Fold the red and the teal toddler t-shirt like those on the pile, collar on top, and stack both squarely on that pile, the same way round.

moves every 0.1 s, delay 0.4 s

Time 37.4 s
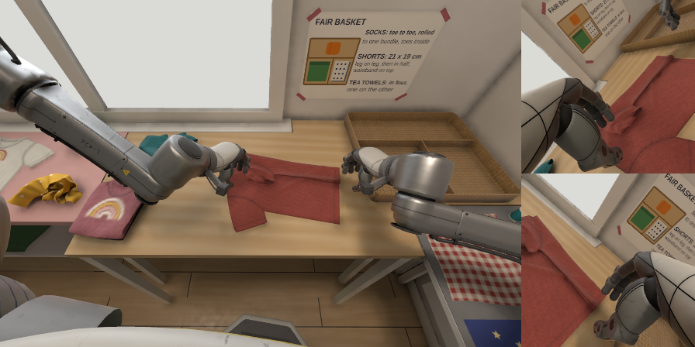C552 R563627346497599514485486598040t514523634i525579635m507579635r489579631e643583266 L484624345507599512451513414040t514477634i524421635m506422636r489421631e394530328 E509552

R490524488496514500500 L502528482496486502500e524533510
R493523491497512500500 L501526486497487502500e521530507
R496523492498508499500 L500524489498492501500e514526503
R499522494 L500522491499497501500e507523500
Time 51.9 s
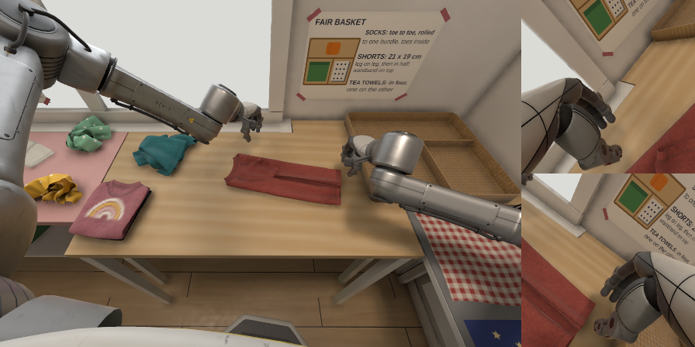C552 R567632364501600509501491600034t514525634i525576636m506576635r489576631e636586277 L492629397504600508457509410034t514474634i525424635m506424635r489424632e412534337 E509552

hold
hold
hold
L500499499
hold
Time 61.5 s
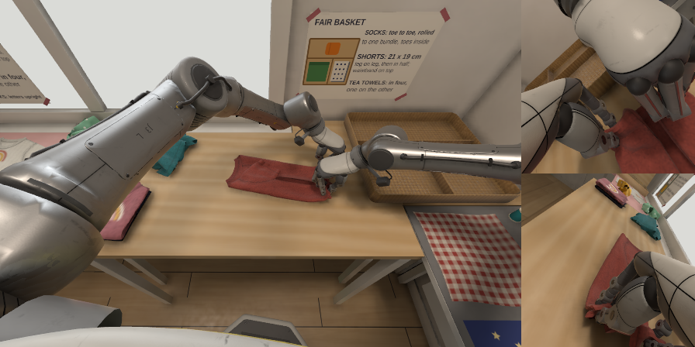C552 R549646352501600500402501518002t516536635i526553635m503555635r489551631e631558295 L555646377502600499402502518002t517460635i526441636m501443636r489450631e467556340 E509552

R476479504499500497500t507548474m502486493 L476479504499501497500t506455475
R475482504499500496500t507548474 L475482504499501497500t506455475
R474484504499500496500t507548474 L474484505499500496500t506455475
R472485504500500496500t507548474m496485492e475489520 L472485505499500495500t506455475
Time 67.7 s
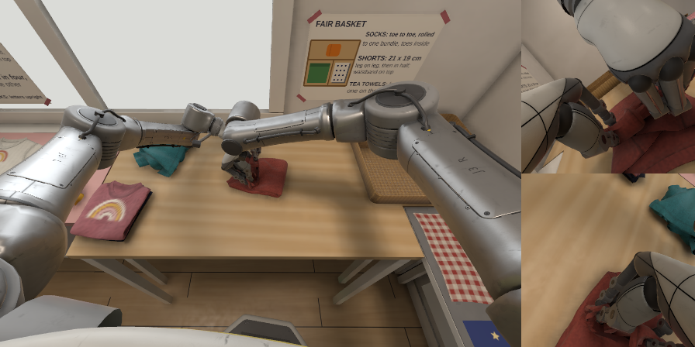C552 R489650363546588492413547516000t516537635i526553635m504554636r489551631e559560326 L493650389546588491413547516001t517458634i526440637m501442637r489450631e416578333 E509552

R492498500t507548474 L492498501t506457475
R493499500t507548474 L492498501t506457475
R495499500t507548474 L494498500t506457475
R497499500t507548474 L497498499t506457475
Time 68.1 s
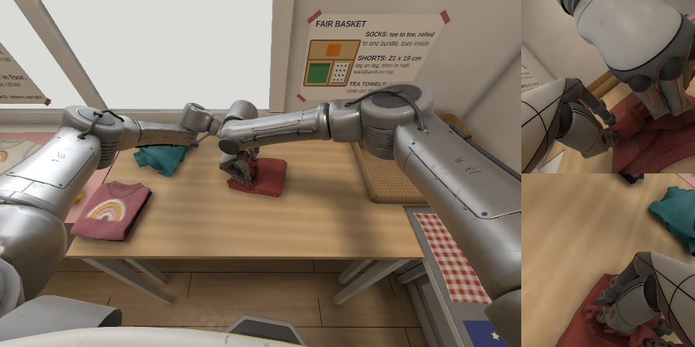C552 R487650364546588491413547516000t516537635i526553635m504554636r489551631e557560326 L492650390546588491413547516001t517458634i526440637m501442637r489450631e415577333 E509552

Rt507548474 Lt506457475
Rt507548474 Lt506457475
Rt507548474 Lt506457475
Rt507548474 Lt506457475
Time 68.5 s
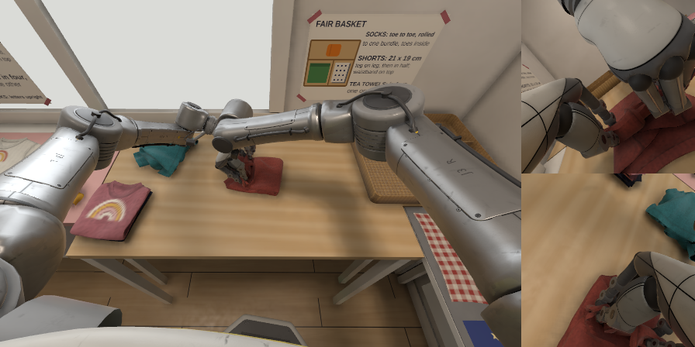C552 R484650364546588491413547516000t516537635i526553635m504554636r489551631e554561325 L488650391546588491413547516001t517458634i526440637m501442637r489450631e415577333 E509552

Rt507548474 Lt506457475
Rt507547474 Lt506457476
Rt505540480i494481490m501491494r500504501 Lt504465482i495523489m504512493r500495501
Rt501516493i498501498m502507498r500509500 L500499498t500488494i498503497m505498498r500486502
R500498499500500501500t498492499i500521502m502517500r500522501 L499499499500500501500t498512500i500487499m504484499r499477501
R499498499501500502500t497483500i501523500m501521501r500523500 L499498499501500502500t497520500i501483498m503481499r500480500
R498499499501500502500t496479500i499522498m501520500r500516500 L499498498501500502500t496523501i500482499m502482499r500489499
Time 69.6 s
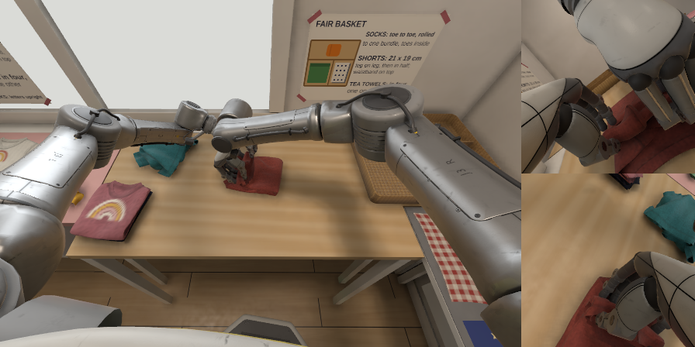C552 R483650365544589492412545516029t515529634i526574636m506573636r489574632e554561325 L487650391545589492412545516030t515471634i525426635m506425636r488427632e414577333 E509552

R497498499501500505500t500501500i500499500m500499500 L497498499501500504500t500499500i500501500m500501500
R499499499502500509500 L498498499502500508500
R499498499503500514500 L498498499502500513500
R500498499503500516500 L499497499503500515500
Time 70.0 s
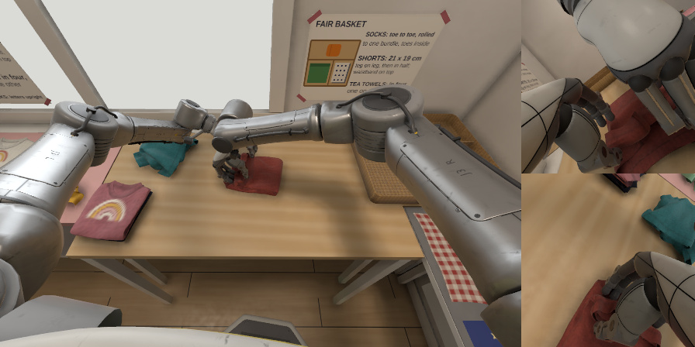C552 R481650365542591493411542516041t514522634i525580636m507579636r489579631e554561325 L486650391541591492411542517041t514478634i525421635m506421635r489421631e413575333 E509552

R500499499503500517500 L499497498503501516500
R498500499503500517500 L497497499503500516500
R497499499503500517500 L496498500503500515500
R496499500503500516500e519517493 L495498499503500515500
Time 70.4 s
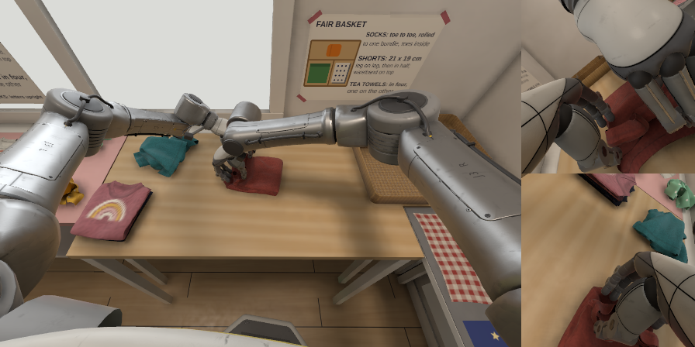C552 R479650365527596495405527517040t514523634i525579636m507579636r489579632e561563325 L484650391528596494406528517040t514477634i525421635m506421635r489421631e413570334 E509552

R495499500503500516500e515517493 L495498499503500515500
R492500500503500512500 L492498500502500511500
R487500500502501508500 L489498501501500507500
R483499502501500506500 L484498501501500505500
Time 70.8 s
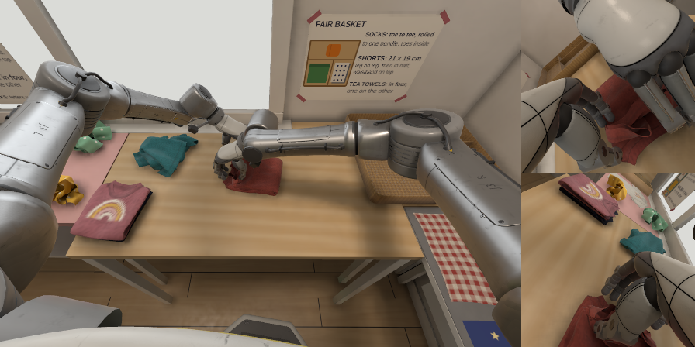C552 R476650366502600500402502518040t514523634i525579636m507579636r489579632e573570323 L481650392505600499402505518040t514477634i525421635m506421635r489421631e415559337 E509552

R482499502501500505500 L483498502501501505500
R486498501501502504500 L485498502501501504500
R492498499500503503500 L488497502501500503500
R499493496500507500500 L490492502500500500500
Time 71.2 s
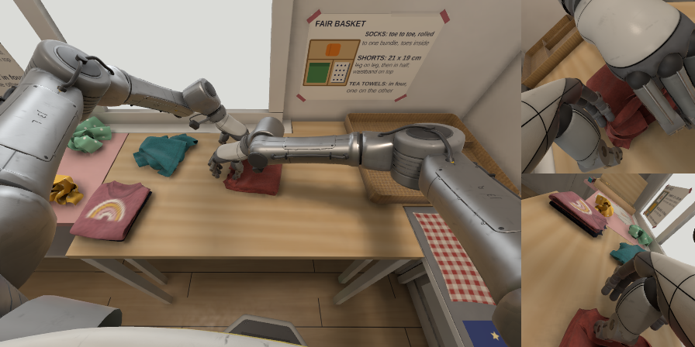C552 R471650367486599503403486518040t514523634i525579636m507579636r489579632e576576321 L476650393490599501402490518040t514477634i525421635m506421635r489421631e417552339 E509552

R503486492499513498500 L492486503499500496500
R507478489499516497500 L493477505499500494500e495497499
R510470486499516496500 L493470507499500494500
R514465484499516496500 L496465508499500494500
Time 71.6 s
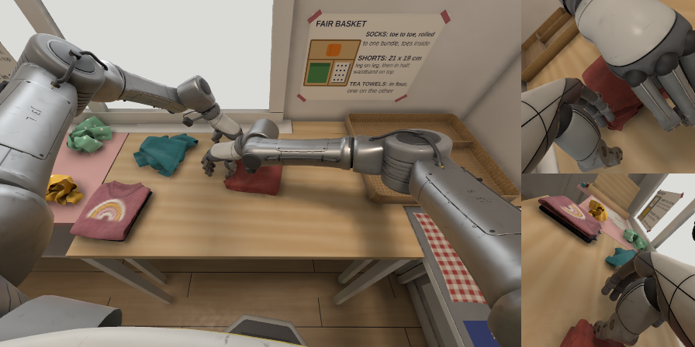C552 R466649368482598504404481521040t514523634i525579636m507579636r489579632e573579320 L469649394485599503403485519040t514477634i525421635m506421635r489421631e416549339 E509552

R517463483498515496500 L497463509499500494500
R516468485498512497500 L498469507499500496500
R513476488499508498500e510488502 L500476505499499497500
R509486492499504498500e506490502 L501485502
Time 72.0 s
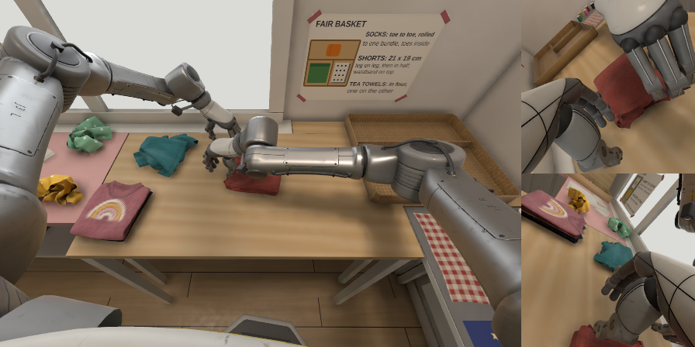C552 R469638363488599506411487543040t514523634i525579636m507579636r489579632e579583318 L466639397494600501402494519040t514477634i525421635m506421635r489421631e412546338 E509552

R504494496e501495502 L500494500
R501498498500500499500e499498501
hold
hold
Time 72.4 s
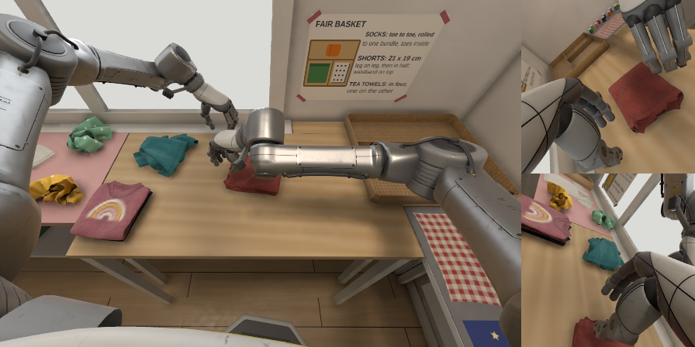C552 R475627358492600506419490557040t514523634i525579636m507579636r489579632e585581317 L466627401500600500402500518040t514477634i525421635m506421635r489421631e410542337 E509552

hold
hold
B500501499
B498506493
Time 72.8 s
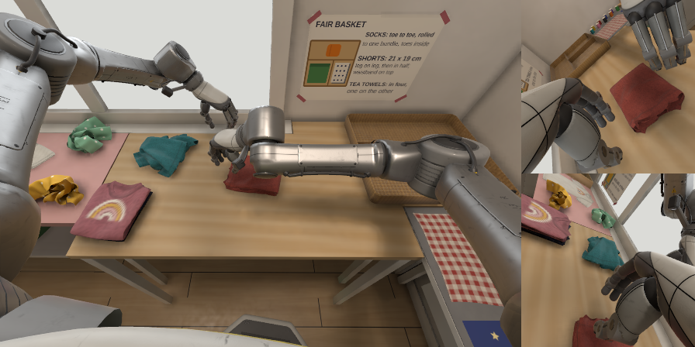C552 R476626358493600505419491558040t514523634i525579636m507579636r489579632e586579317 L466627401500600500402500518040t514477634i525421635m506421635r489421631e410542337 E509552

B496515484
B494525474
B492534465
R498500499 B491542457
B489550450
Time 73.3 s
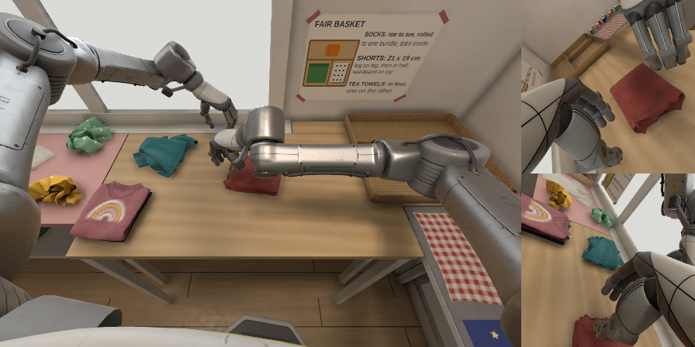C552 R475626358493600505419491558040t514523634i525579636m507579636r489579632e585579317 L465627401500600500402500518040t514477634i525421635m506421635r489421631e409542336 E509552

B488555444
B488559439
B488562436
L501499499 B487564435
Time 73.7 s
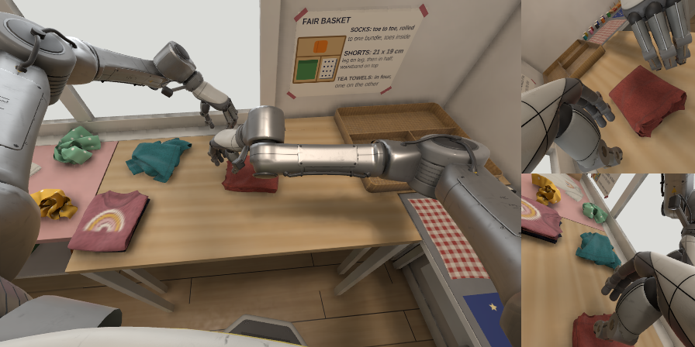C552 R475626358493600505419491558040t514523634i525579636m507579636r489579632e585579318 L465626401500600500402500518040t514477634i525421635m506421635r489421631e409542337 E509552

B487563436
B488561437
B488558441
B489554446
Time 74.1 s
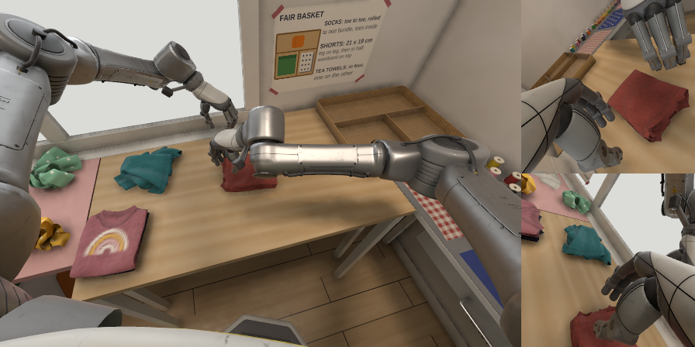C552 R476626358493600505419491558040t514523634i525579636m507579636r489579632e585580318 L465626401500600500402500518040t514477634i525421635m506421635r489421631e410542337 E509552

B490547452
B492539459
B493531468
B495521478
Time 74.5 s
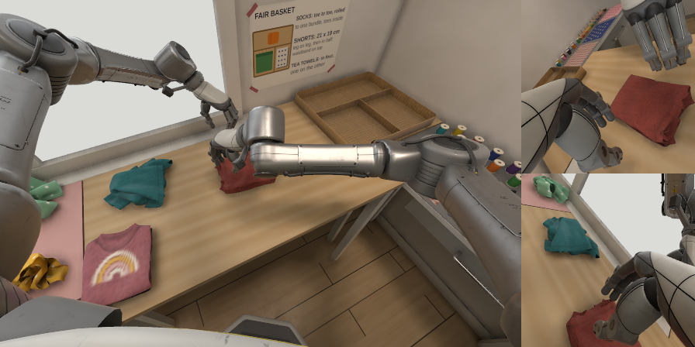C552 R476626358493600505419491558040t514523634i525579636m507579636r489579632e586580318 L466626401500600500402500518040t514477634i525421635m506421635r489421631e411542337 E509552

B497512487
hold
hold
hold
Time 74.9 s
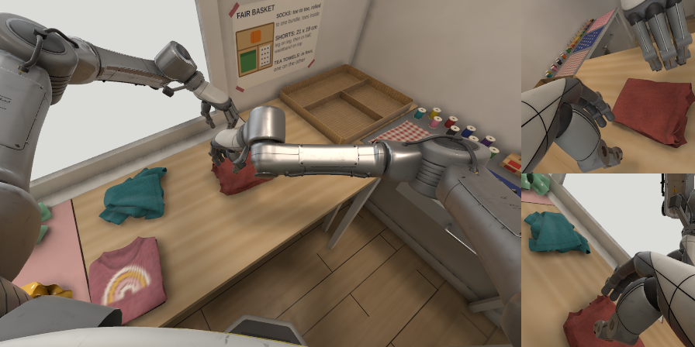C552 R476626358493600505419492558040t514523634i525579636m507579636r489579632e587579317 L466626401500600500402500518040t514477634i525421635m506421635r489421631e411542337 E509552

hold
hold
R503499499500503500500t500499500i500501500m500501500r500501500 L502499499500499500500t500501500i500499500m500499500r500499500
R508499500499506500500 L506500500
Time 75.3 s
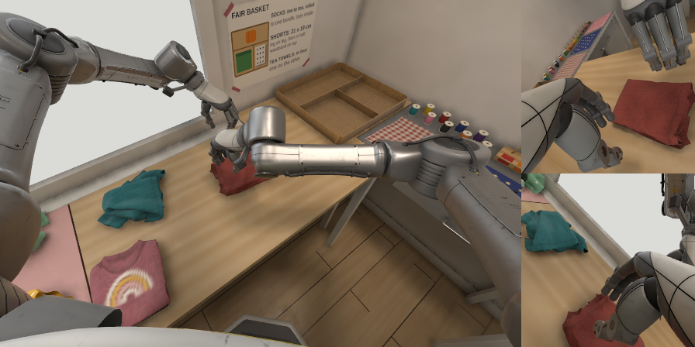C552 R476626358493600505419491558040t514523634i525579636m507579636r489579632e586580317 L466626401500600500402500518040t514477634i525421635m506421635r489421631e410541337 E509552

R513499501499509500500 L510501501500498501500
R515500501498512500500 L511501501500496501500
R516500501498514500500 L512501501499496501500
R516501502498516500500 L512502501499496500500
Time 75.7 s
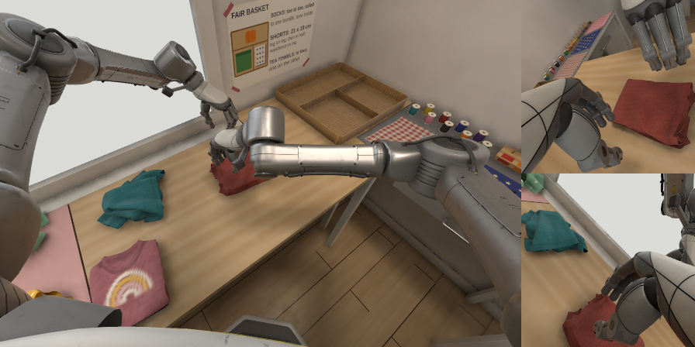C552 R476626358493600505420492559040t514523634i525579636m507579636r489579632e586580317 L466626401500600500402500518040t514477634i525421635m506421635r489421631e410542337 E509552

R516502503498516500500 L512503501500496500500
R516502503498516499500 L512503501500496501500
R515502503498516499500 L512504501499496501500
R515502504498516500500 L512504501499496500500
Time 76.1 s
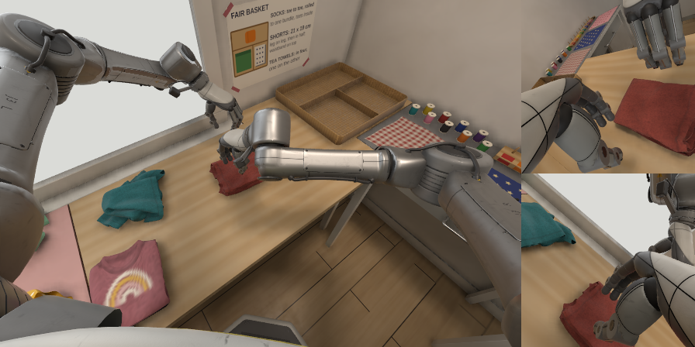C552 R482626359494600503431493572042t514522634i525580636m507580636r489580632e589583315 L470628402499600499401499513042t514478634i525420635m506420635r489420631e413542338 E509552

R515503504498515499500 L511504500500495500500
R514504504498515499500e498503499 L511503499500495501500
R512504504498516500500 L511503499500496501500
R512504504498516500500 L511504499500496501500
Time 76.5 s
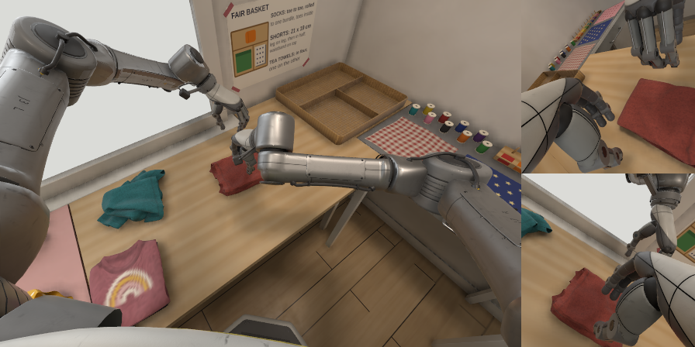C552 R489628361495600501451496587042t514522634i525580636m507580636r489580632e590587313 L475630403498600497400498507042t514478634i525420635m506420635r489420631e417544339 E509552

R512504504498516499500 L510505499499496501500
R513504504498516499500 L509505499499496500500
R512504504499516500500 L509505499500496500500
R511504505499516500500 L509504498500497501500
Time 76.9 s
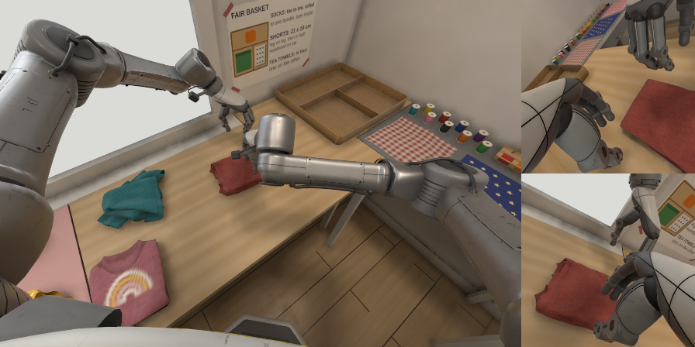C552 R495630363495600499473500596042t514522634i525580636m507580636r489580632e589590312 L480632404498600496400498500042t514478634i525420635m506420635r489420631e419545340 E509552

R511505506499515500500e493504500 L510504498500497501500
R511506506500515500500e494504500 L510505498499497500500
R511507507500516500500e492506499 L510506497499498500500
R510508508500516500500e490507498 L510505498500498500500
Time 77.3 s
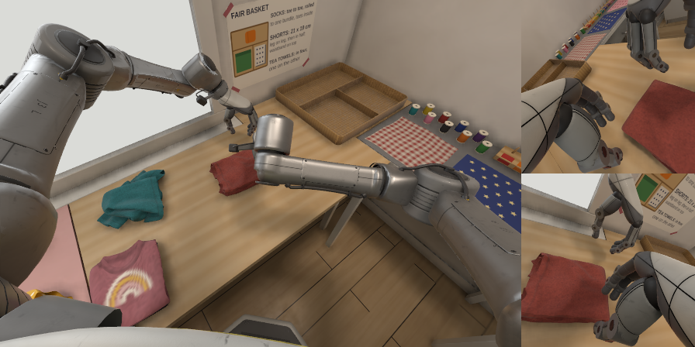C552 R500632365494600497497503600042t514522634i525580636m507580636r489580632e587593310 L483635404497600495400497494042t514478634i525420635m506420635r489420631e422546340 E509552

R509508508501516501500e489507498 L510505497500498500500
R509509508501516501500e489507499 L509506496499498500500
R507510507500516500500e487506499 L508506496499497501500
R506510507500516500500 L508507497500497501500
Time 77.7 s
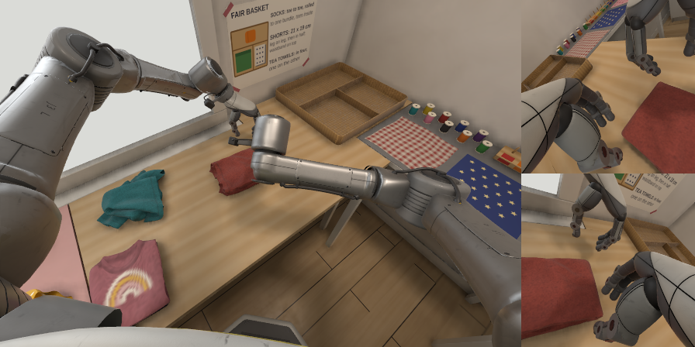C552 R504635369493600497521504598042t514522634i525580636m507580636r489580632e584596310 L487637404497600493401496490042t514478634i525420635m506420635r489420631e424548341 E509552

R504511506500516501500 L507508496500498500500
R503512505501515501500 L505509494499498500500
R501512503501511500500 L504510494
R500512502500507500500 L503511494500499500500
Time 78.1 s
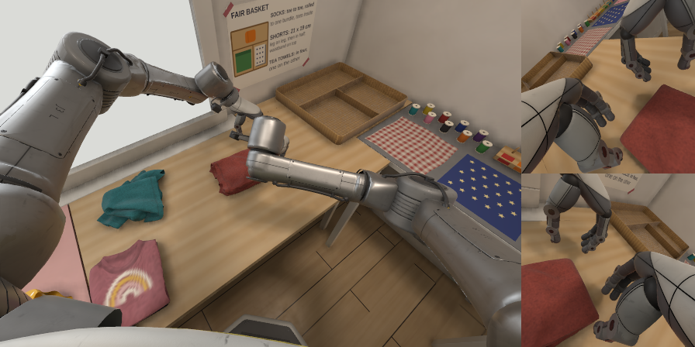C552 R507639373491600499544505589042t514522634i525580636m507580636r489580632e579599309 L491640403496600491401495487042t514478634i525420635m506420635r489420631e427550342 E509552

R500513501 L503512495
R500513501 L503512495
R500510501501500500500 L502511496
R500507500 L502507497
